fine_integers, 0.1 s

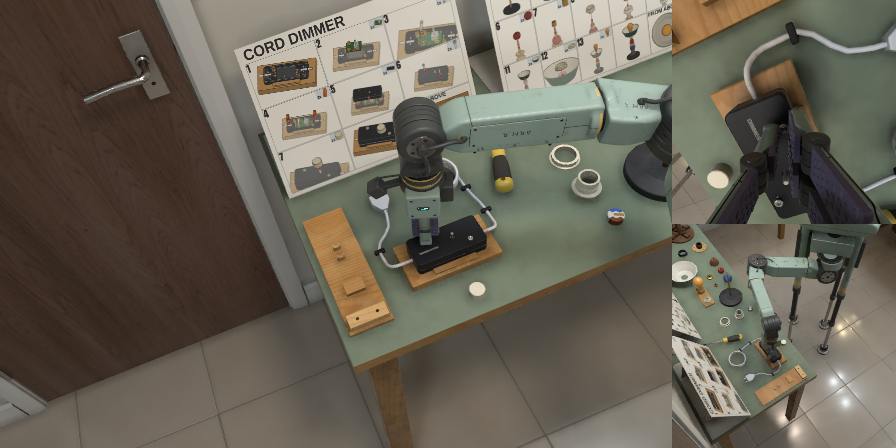R 667 -206 69, -1 2 -100, 35 -94 -2, 7. Base. Camera 437 365 966, 35 -48 -80, -91 -40 -15
66738,-20648,6889,-30686,-5583,94,744,0,0,0

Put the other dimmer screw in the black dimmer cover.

66777,-20451,6789,-31134,1735,9,0,6,-2,0
